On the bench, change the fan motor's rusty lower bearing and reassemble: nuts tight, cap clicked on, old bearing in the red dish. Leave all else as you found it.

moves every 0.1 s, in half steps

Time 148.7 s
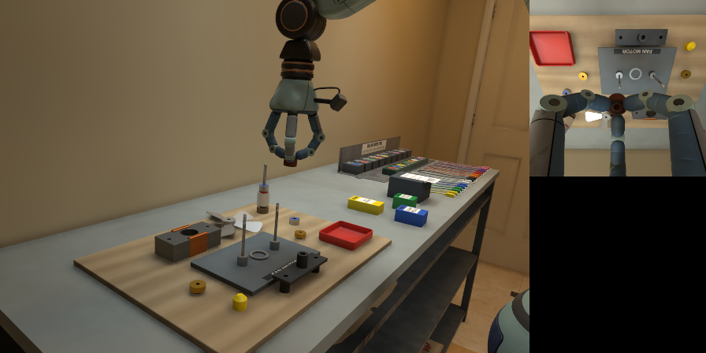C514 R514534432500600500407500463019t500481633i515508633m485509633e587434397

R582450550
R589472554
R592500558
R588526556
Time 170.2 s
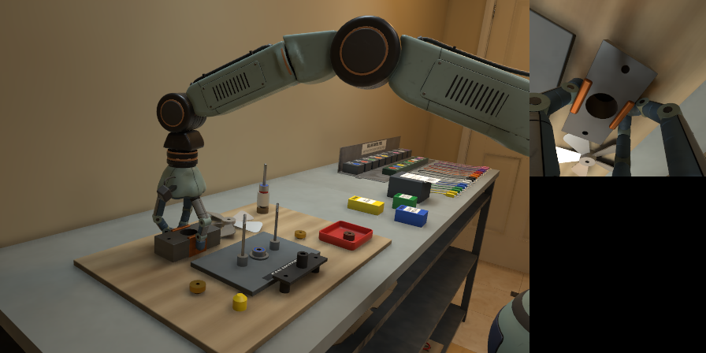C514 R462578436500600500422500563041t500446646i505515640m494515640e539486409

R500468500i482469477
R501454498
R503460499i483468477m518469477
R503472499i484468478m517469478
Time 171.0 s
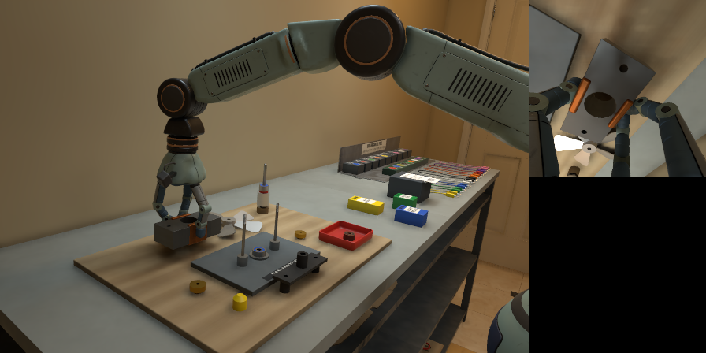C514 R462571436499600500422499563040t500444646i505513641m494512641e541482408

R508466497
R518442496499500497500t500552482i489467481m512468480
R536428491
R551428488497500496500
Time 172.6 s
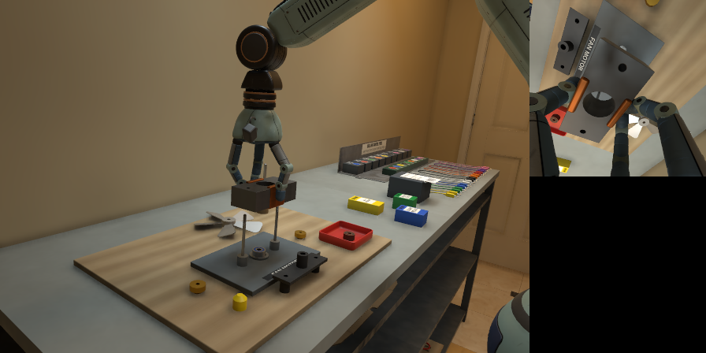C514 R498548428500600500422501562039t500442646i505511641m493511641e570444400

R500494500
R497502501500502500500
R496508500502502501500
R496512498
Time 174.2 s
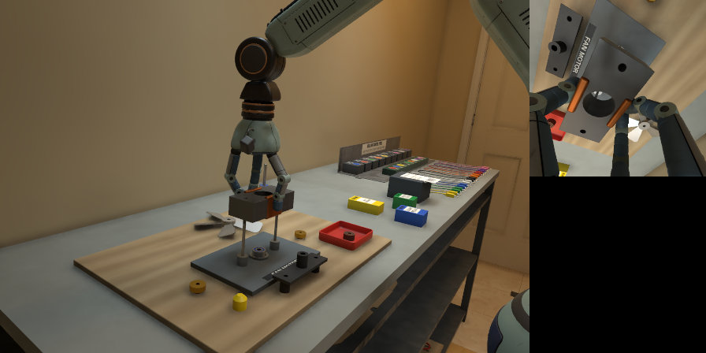C514 R498552428499600501422499563039t500442646i505511641m493511641e568445401

R501512498
R501532498
R502542501499500497500
R502542501t500554483i473477468m527477469
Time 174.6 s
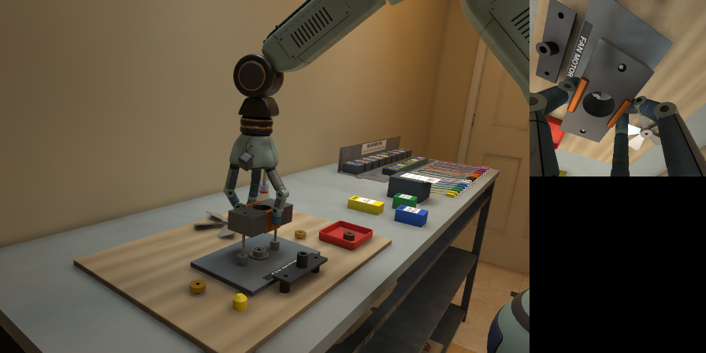C514 R497559428500600501422499563039t500442646i505511641m493511641e565448402

R503544499
R501540498
R500530500i475475469
R500524500500500500500t500541491i478482479m522480478
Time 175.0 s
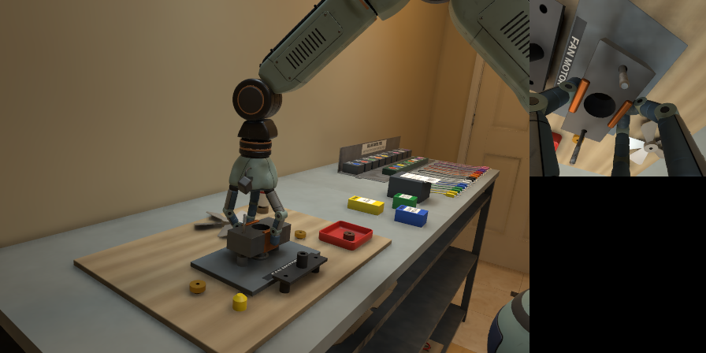C514 R498570428500600501422499563040t500444646i504512640m494512641e561452403

R500514500t500515499i492492494m508492494
R500500500500500500500t500499500i501500500m499500500
R500500500t500497500i503501501m498501501
Rt500495500i504502500m496502500
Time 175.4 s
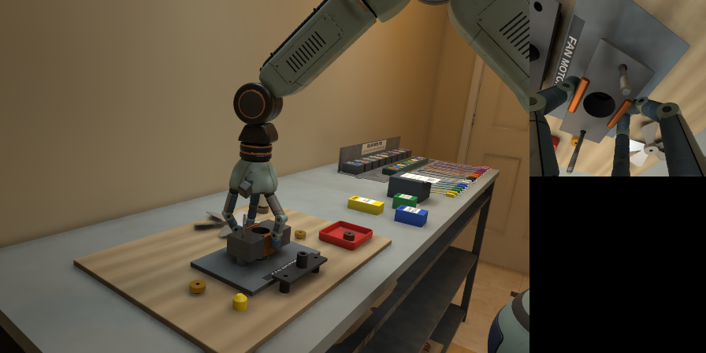C514 R498571428499600502422498563045t500440646i506514641m492514642e561452404

Rt500486500i528513504m472513504
Rt500480500i546520505m455522504
Rt500486500i541516504m460516503
Rt500498501i526508501m476508501
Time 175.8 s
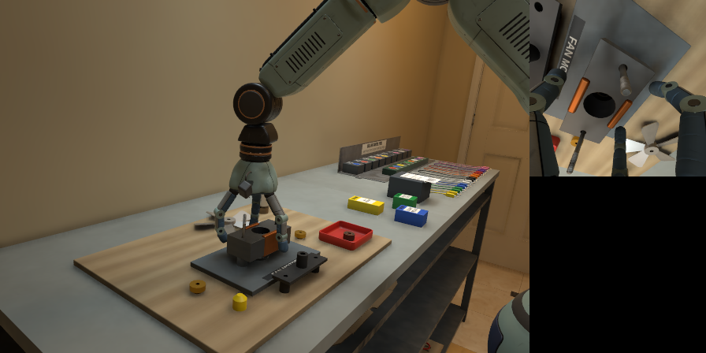C514 R498571427500600501422499563111t500422646i547531647m452531647e561452404

Rt500507500
Rt500510501i504500500m497500500
Rt500510500
Rt500509500m499500500
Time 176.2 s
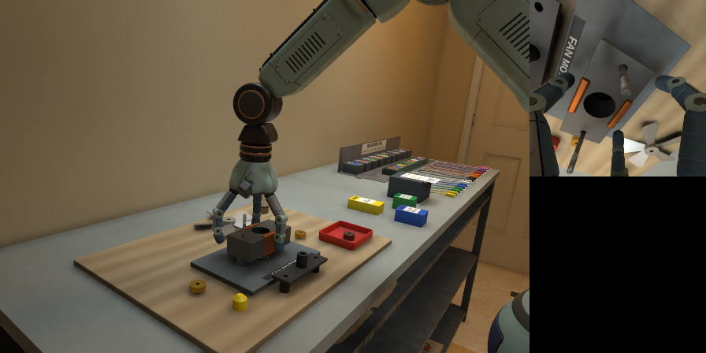C514 R498571427500600501422499563110t500433647i553531647m447531647e561452404

Ri501500500
hold
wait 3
R497500501
hold
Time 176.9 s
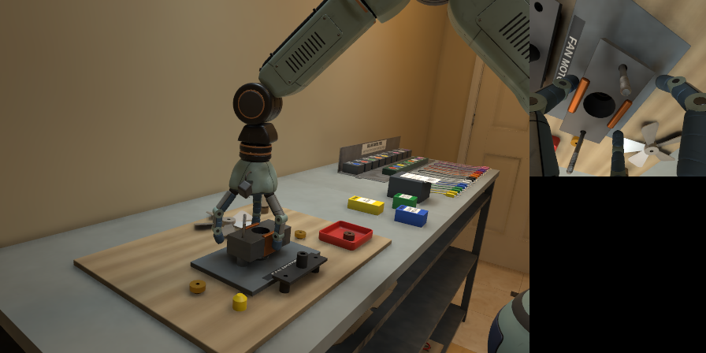C514 R498571428500600501422499563108t500438647i553531647m447532647e561452404

R500500500
hold
hold
R500474500
R499448502500498500500t500505500i496497500m504497500
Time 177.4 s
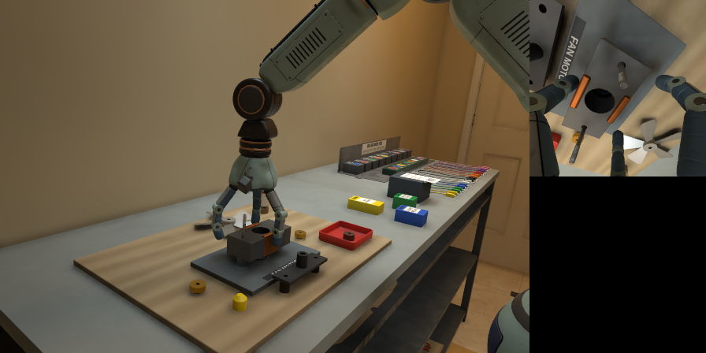C514 R497567428499600501422499562108t500438647i553531647m447531647e561452403

R502430510500490500500t500511500i491494500m510494500
R504424522500478500500t500507500i490494500
R505426552498466499500t500495500i490495500m510494500
R508434582498458499500i490495500m510494500
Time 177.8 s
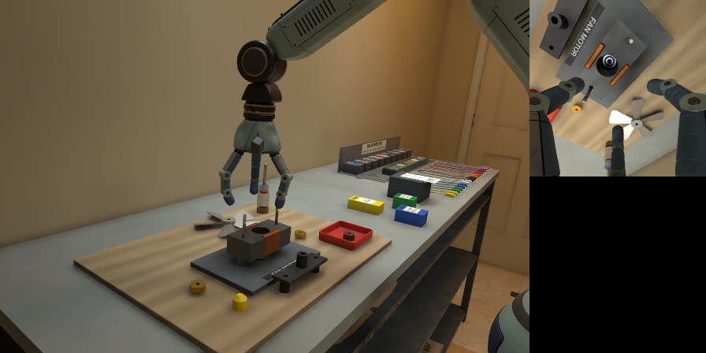C514 R498551436499600501411499546089t500442647i543525647m457525647e568446403

R510450604498456499500i490494500m510494500
R512464614501456498500i490494500m510494500
R512474623501454498500i489494500m511494500
R512484623501454498500i489494500m511494500
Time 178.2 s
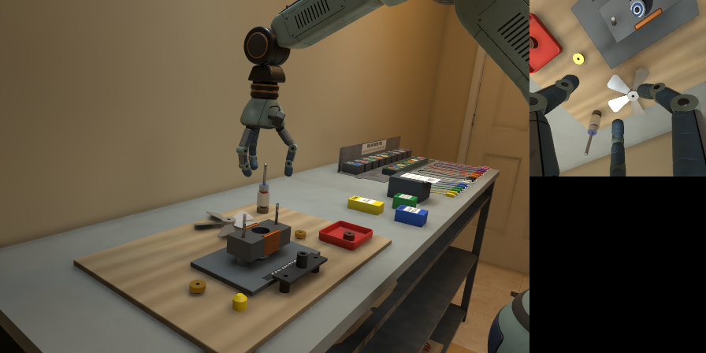C514 R500544461500600500401500514073t500437647i531518647m469518647e568450413

R514490623500452500500i489494500m511493500
R512494623500454500500i489493500m511493500
R512500618500456500500t500507500i498499499m502499499
R511504615501456498500t500513500i495497497m505497497
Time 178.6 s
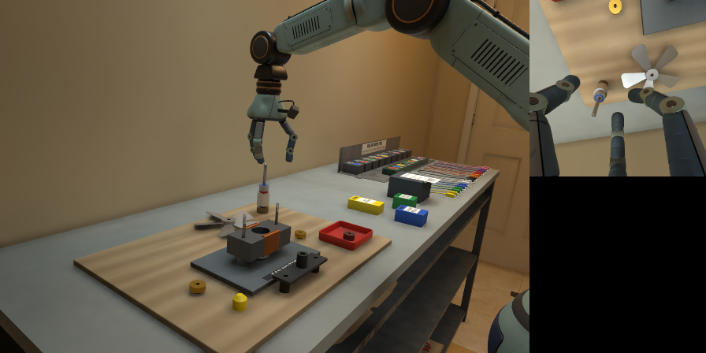C514 R502543484500600499401500484057t500439647i521512647m479512647e565463427

R509508594503464499500t500515500i496497500m504498500
R507508566502474501500t500513500i497498501m503498501
R505504534502486501500t500512500i498499501m502499501
R500502509t500512500i498499500m502499500
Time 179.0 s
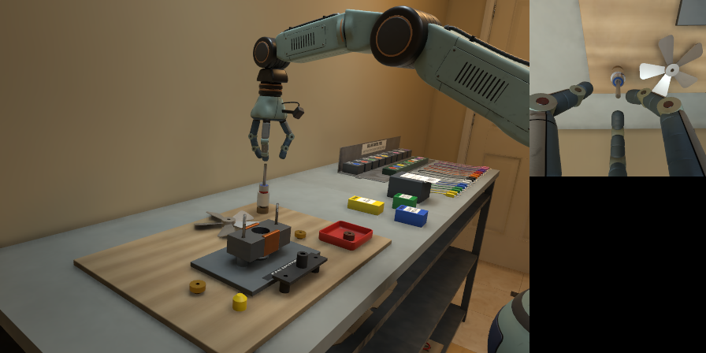C514 R504544499500600500407500464040t500458647i518510647m482510647e564475436

Rt500512500
Rt500512500
Rt500512500
Rt500512500
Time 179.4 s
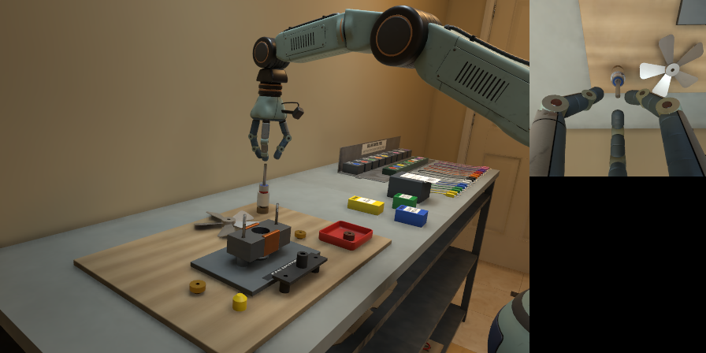C514 R504544499500600500407500464028t500473647i517509647m483510646e564475436

Rt500501499i498499499m502499499
Rt500503498i493496497m506496497
Rt500501500i499500500m500499500
R499518502t500507499i496498498m504498498
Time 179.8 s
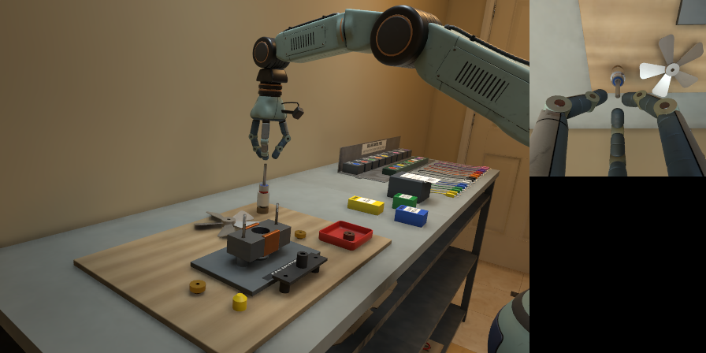C514 R503544499500600500407500464020t500477646i513508645m486508645e564475436

R499544502t500509498i493496497m507496497
R500560500t500511496i489494494m511494494
R500562500t500498501i505503502m496502502
R500550500t500497503m492505504
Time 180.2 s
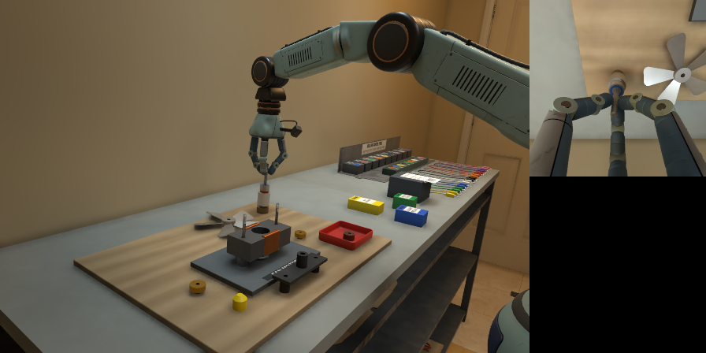C514 R503557499500600500407500464010t500483645i509506643m490505643e563478437

R500538500t500495503i511506505m489506505
R498520499t500499501i505503502m495503502
Ri502501501
R500500500
Rt500505500i496497500m504498500
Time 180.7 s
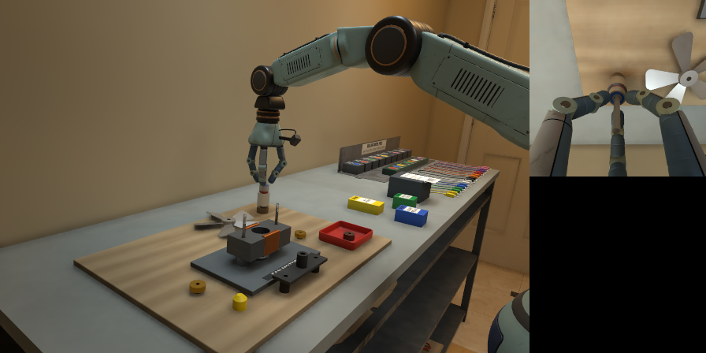C514 R503560499500600500407500464023t500481646i517510647m483510647e562479438

hold
Rt500505500i495497500m504498500
Rt500505500i495497500m504497500
Rt500505500i495497500m504497500
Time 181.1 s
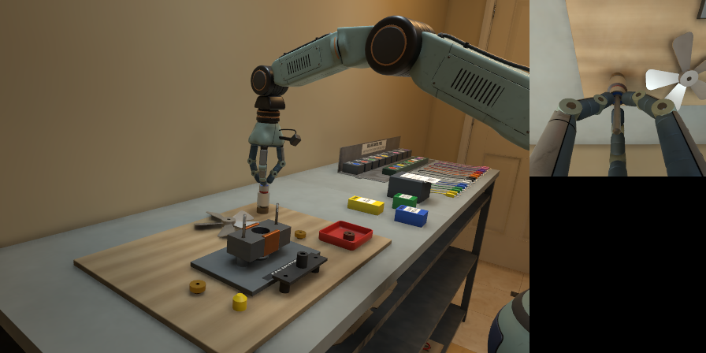C514 R503560499500600500407500464014t500486647i513507647m487508647e562479438

Rt500505500i495497500m504497500
Rt500505500i495497500m505497500
Rt500499500i499500500m505498500
Rt500503498i495497497m504498498
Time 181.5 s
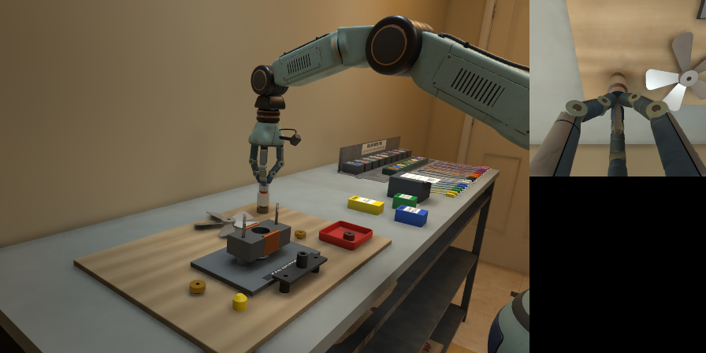C514 R503560499500600500407500464005t500490647i509505648m490505648e562479438

R500502500t500507495i490494493m508496494
Rt500510495i488494493m509495493
Ri489494494
R500498500
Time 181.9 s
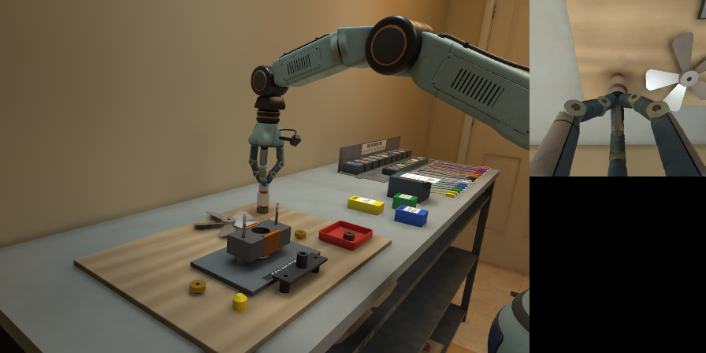C514 R503561499500600500407500464003t500491646i508505647m491505646e562479438

R500494500t500507497i490494494
R500484500
R500468500t500508496i489493493m510494494
R500464500t500510495i487492492m512493493
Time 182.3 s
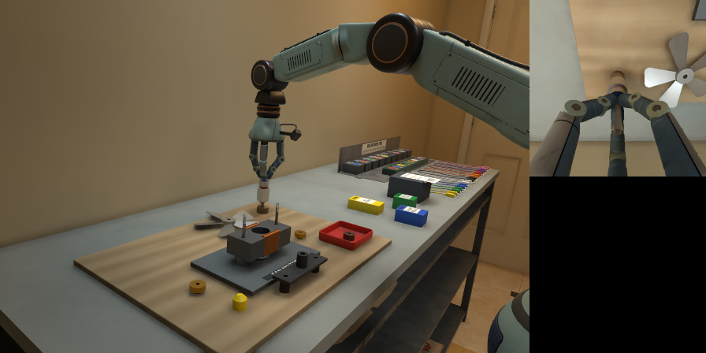C514 R503556499500600500407500464003t500490646i508504647m491505646e562478437

R500476500t500511494i486492491m513493492
hold
hold
Ri486491491
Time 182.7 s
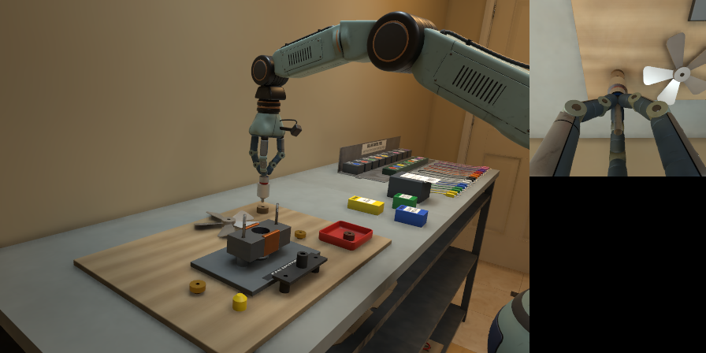C514 R503555499500600500407500464003t500491646i508505647m491505646e563477437

R502496492
R499488470
R498478447
R499474428
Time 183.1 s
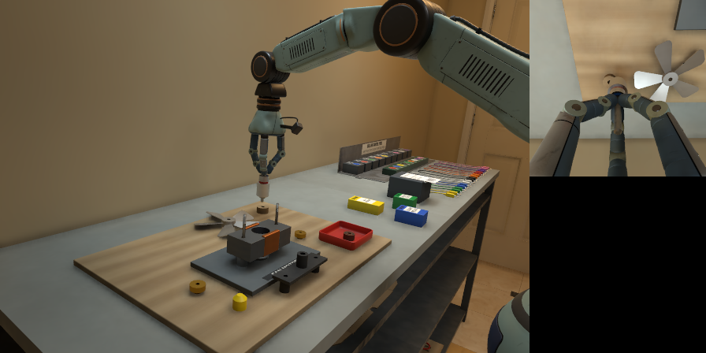C514 R503552491500600500407500464003t500491646i508504647m491505646e564471433

R499476419
R499476414498498499500
R499476414
R498478416
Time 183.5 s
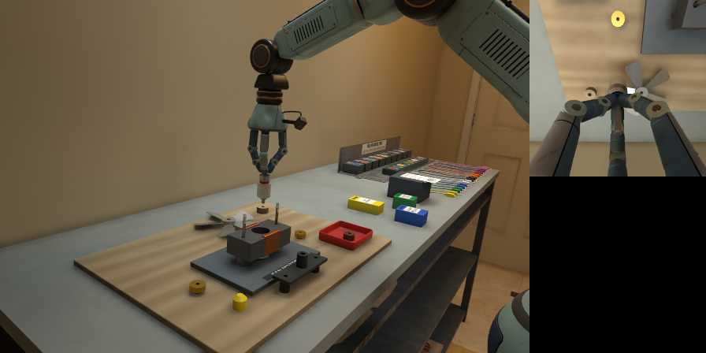C514 R503547473500600500407500464003t500491646i508504647m491505646e567458422

R498480416
R499480414
R499480414
R499482414
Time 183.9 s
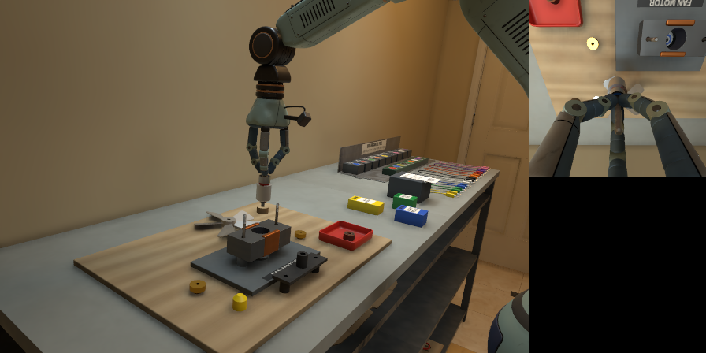C514 R503543454500600500407500464003t500491646i508504647m491505646e570448412

R498484416
R499486414
R499488414
R497492413
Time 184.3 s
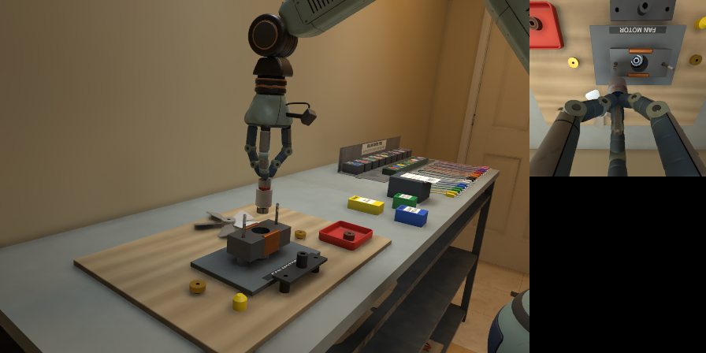C514 R503541436500600500407500464003t500491646i508504647m491505646e574442403

R498498420
R500510437
R500516460
R500510482
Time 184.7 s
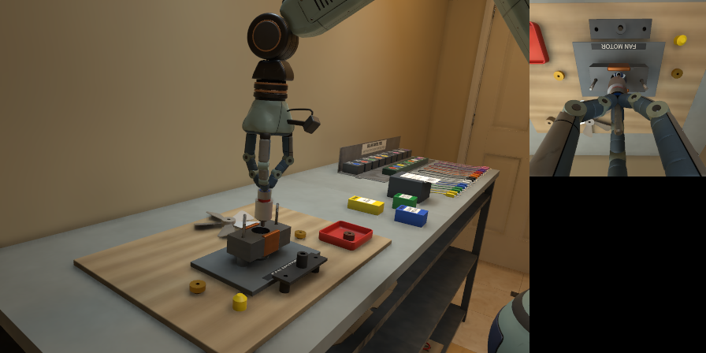C514 R503543424501600500407500464003t500491646i508504647m491505646e575440398

hold
hold
R498512504
R496528504
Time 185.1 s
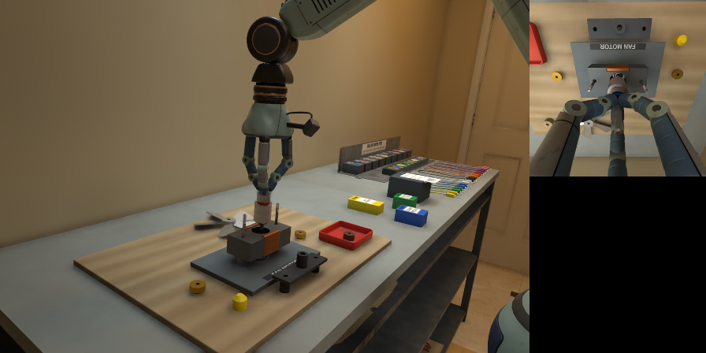C514 R503545424500600499407500464003t500491646i508504647m491505646e574440398

R496532504
R499524502
hold
R500502500
